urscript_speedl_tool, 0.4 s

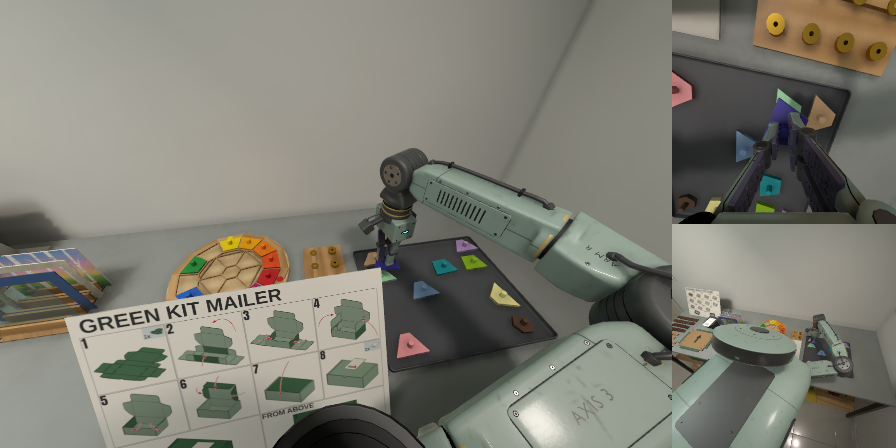R 132 455 415, 1 100 1, -36 0 93, 10. Base. Camera 1348, 0 64 77, 100 0 0

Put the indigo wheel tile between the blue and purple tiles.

speedl(in_tool([0.227, 0.034, -0.007, 0.01, 0.02, 0.29]), a=5)
rq_move(255)
set_base([0.000, 0.000, 0.000])
